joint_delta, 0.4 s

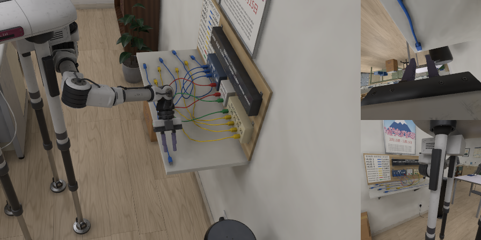R joints 111 100 -106 111 52 -90 118, 424 -537 858, -26 -66 -71, 92 -38 1, 27. Torso joints 598. Base. Camera -211 -1331 1988, 47 55 -69, 81 -58 8

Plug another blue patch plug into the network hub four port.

R500490490488488510497500 B500500500
